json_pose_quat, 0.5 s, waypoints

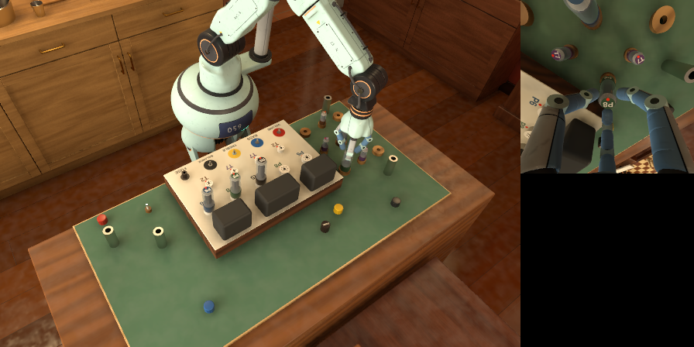R 482 135 106, 0 0 -100, 99 17 0, 31, tips 0 -23 147, 21 12 147, -21 12 146. Base. Camera 1014 -583 999, -52 38 -77, 57 82 3
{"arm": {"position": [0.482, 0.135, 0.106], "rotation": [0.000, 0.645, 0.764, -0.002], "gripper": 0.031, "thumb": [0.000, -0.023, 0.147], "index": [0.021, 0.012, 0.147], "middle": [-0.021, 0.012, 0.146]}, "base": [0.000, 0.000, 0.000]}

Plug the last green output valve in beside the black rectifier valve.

{"arm": {"position": [0.481, 0.134, 0.096], "gripper": 0.008, "thumb": [0.000, 0.006, 0.132], "index": [-0.013, -0.008, 0.123], "middle": [0.013, -0.007, 0.124]}}
